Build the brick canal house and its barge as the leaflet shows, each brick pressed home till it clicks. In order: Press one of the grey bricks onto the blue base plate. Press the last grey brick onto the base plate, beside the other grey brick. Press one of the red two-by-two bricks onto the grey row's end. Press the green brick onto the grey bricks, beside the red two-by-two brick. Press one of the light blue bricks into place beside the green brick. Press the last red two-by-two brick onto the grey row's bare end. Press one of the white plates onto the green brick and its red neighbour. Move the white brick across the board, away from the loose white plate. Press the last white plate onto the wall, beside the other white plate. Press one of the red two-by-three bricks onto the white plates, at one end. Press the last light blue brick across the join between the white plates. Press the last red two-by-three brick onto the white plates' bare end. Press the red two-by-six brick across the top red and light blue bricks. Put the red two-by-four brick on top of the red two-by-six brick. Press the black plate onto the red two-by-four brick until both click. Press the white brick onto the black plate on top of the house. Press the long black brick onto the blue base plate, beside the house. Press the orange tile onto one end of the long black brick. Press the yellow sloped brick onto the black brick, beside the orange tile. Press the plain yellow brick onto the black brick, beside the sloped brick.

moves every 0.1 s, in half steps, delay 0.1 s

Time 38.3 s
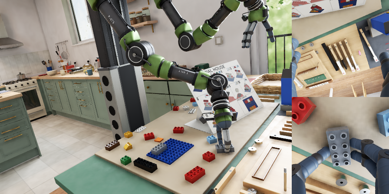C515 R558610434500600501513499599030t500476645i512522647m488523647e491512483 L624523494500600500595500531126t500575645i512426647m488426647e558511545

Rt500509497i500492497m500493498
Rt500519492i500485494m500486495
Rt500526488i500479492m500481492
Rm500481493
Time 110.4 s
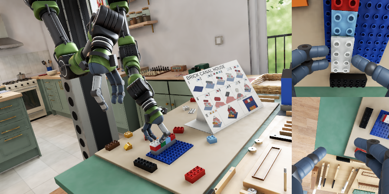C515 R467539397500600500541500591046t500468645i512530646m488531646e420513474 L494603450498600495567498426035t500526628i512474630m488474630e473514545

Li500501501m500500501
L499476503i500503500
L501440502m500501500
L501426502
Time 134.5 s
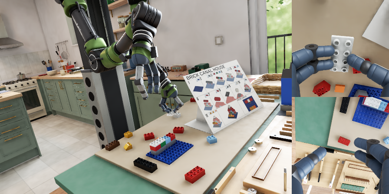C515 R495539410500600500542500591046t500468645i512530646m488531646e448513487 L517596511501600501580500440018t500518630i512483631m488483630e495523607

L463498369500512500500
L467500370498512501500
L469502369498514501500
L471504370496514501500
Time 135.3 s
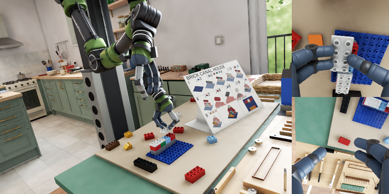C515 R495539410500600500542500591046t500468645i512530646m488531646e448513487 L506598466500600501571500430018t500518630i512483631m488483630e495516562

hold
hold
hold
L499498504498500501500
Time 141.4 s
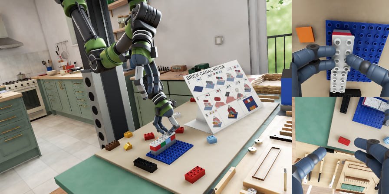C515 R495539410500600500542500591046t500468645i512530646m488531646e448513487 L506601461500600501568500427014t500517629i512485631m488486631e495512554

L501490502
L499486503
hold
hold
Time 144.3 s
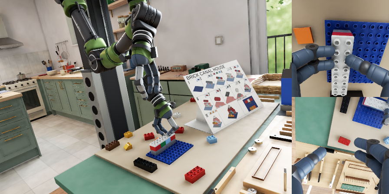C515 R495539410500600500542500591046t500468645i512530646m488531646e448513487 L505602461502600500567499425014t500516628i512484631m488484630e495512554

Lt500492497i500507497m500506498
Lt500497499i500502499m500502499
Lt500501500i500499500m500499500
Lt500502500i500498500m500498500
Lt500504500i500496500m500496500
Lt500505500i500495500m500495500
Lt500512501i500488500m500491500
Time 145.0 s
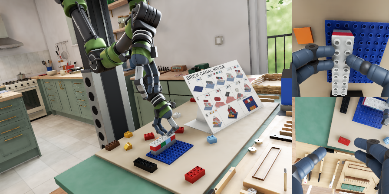C515 R495539410500600500542500591046t500468645i512530646m488531646e448513487 L505602461502600500567499425017t500517628i512483630m488483630e495512553

Lt500513501i500488500
Lt500509501i500492500
Lt500502501i500498500m500497501
L499492504i500501500
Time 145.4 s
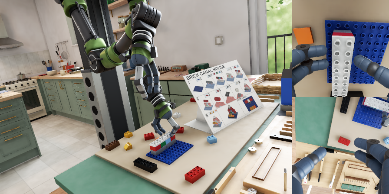C515 R495539410500600500542500591046t500468645i512530646m488531646e448513487 L505603461502600500567499425039t500529629i512472630m488475630e494512553

L499460504t500498500i500502500
L499428504
L499434503t500499500
L499462503
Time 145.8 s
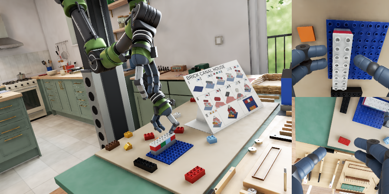C515 R495539410500600500542500591046t500468645i512530646m488531646e448513487 L505597461502600500567499425038t500528629i512473630m488474631e495514556

hold
hold
L501498502
hold
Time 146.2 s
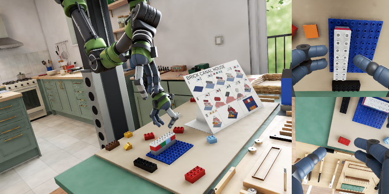C515 R495539410500600500542500591046t500468645i512530646m488531646e448513487 L505593461502600500567499425037t500528629i512473630m488474631e495514558

hold
Lt500506506i500495506m500494505
Lt500521515i500480515m500480514
Lt500537516i500464516m500463516
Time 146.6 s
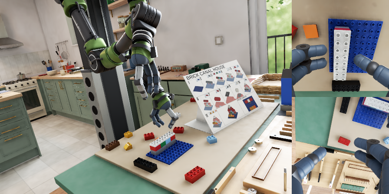C515 R495539410500600500542500591046t500468645i512530646m488531646e448513487 L505593461502600500567499425043t500531633i512470634m488470634e495514558

Lt500537510i500460509m500460509
Lm500473502
Lm500487499
Lt500506499i500496500
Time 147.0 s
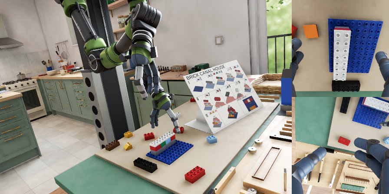C515 R495539410500600500542500591046t500468645i512530646m488531646e448513487 L505593461502600500567499425124t500570646i512429647m488429647e495514558

hold
L498498505500502500500t500498499i500505500m500505500
L487496517500510500500t500488500i500512500m500513500
L474494535500520500500t500488500i500511500m500512500
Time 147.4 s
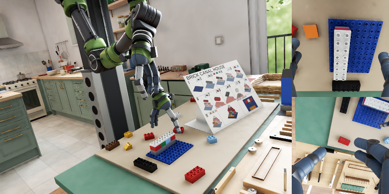C515 R495539410500600500542500591046t500468645i512530646m488531646e448513487 L505593461502600500566499425125t500572646i512430647m488429647e495514558

L458492555500532500500t500488500i500511500m500511500
L446492570501540502500t500489500i500511500m500511500
L440490576501546502500t500489500i500511500m500512500
L438490577501548502500t500489500i500511500m500512500
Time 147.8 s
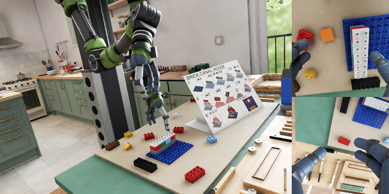C515 R495539410500600500542500591046t500468645i512530646m488531646e448513487 L497591470502600500550499414095t500556646i512444647m488445647e494518568

L438494577501548502500t500489500i500511500m500512500
L441500574501546502500t500489500i500511500m500512500
L454520556501534502500t500489500i500511500m500512500
L470534536501522502500t500489500i500512500m500512500
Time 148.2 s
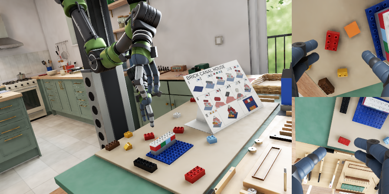C515 R495539410500600500542500591046t500468645i512530646m488531646e448513487 L487591483501600500524500403068t500543646i512457647m488459647e494522584

L487532517t500494500i500510500m500505500
Lt500495500i500505500m500505500
L499504503m500502500
Lt500493499i500504499m500506499
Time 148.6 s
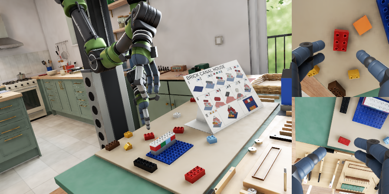C515 R495539410500600500542500591046t500468645i512530646m488531646e448513487 L484595486500600500517500402051t500535646i512467647m488467647e494523587

Lt500497499i500503499m500502499
Lt500492498i500508499m500506499
Lt500501500i500500501m500499500
L501518502i500499501
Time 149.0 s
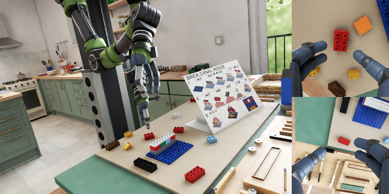C515 R495539410500600500542500591046t500468645i512530646m488531646e448513487 L484596486500600500517500402040t500528644i512472646m488472646e494523587

L503550501t500504501i500497500m500497501
L503574501
L501578502498502501500
L499560503
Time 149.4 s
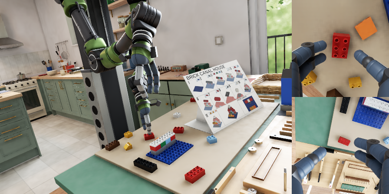C515 R495539410500600500542500591046t500468645i512530646m488531646e448513487 L484604486500600500517500402045t500532645i512470646m488469647e494522585

L499532503
hold
hold
hold
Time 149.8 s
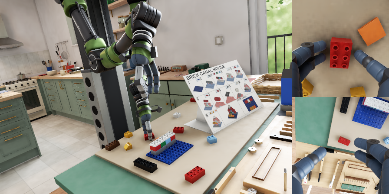C515 R495539410500600500542500591046t500468645i512530646m488531646e448513487 L484610486500600500517500401046t500532645i512469646m488469647e494522583

hold
L501500502t500496500i500504500m500505500
Lt500495500
Lt500495500i500505500m500505500
Lt500495500i500504500m500505500
Lt500495500i500504500m500505500
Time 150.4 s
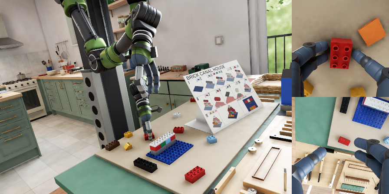C515 R495539410500600500542500591046t500468645i512530646m488531646e448513487 L484610486500600500517500401037t500528645i512473646m488473647e494522583

Lt500495500i500504500m500505500
Lt500495500i500504500m500505500
Lt500501500i500504500m500501500
Lt500495498i500503499m500505498
Lt500485495i500510497m500512496
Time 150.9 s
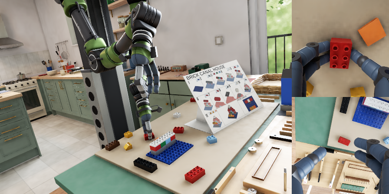C515 R495539410500600500542500591046t500468645i512530646m488531646e448513487 L484610486500600500517500401029t500523646i512477647m488477647e494522583

Lt500476490i500516494m500518493
Lt500475489i500518494m500520493
Li500519493
Lm500521492
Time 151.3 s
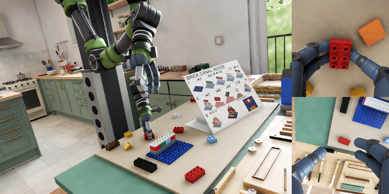C515 R495539410500600500542500591046t500468645i512530646m488531646e448513487 L484610486500600500517500401025t500521644i512478646m488478646e494522583

L501494502500498500500
L505474496500496500500
L513452489500490500500
L528442471501478502500
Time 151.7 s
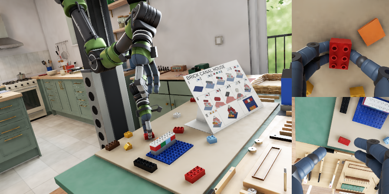C515 R495539410500600500542500591046t500468645i512530646m488531646e448513487 L485609486500600500518500402025t500521644i512478646m488478646e494522583

L544444455503466501500
L554450443503460501500
L557454440503458501500
L557458440503456501500
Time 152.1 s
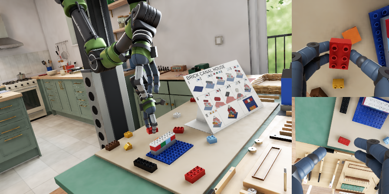C515 R495539411500600500542500591046t500468645i512530646m488531646e448513487 L491600479499600501534501406025t500521644i512478646m488478646e494521578

L557458440503456501500
L558462442504456499500
L557470444504458499500
L542496458502468499500
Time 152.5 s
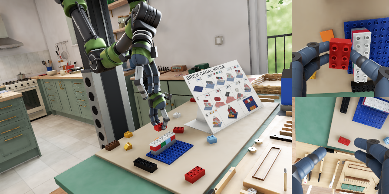C515 R495539410500600500542500591046t500468645i512530646m488531646e448513487 L501593468497600502558503418025t500521644i512478646m488478646e495518566

L527520474500480500500
L511524490500490500500
hold
L501502502
